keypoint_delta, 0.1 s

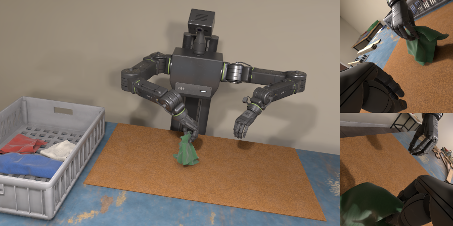R 158 706 1300, 1 100 -1, 100 -1 -2, 0, tips 12 29 105, 18 42 106, 1 42 106, -10 38 102, -24 40 92. L 369 680 1329, -8 99 -7, 72 11 68, 5, tips 13 -30 105, 17 -47 106, 3 -48 105, -10 -48 103, -23 -50 92. Base. Camera 807, 4 41 91, 99 -10 0

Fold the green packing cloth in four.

R500483502498499496498499495t503527488i497485493m503491495r500500500l500500500 L500500500503501503497500497t500500500i500500500l500500500
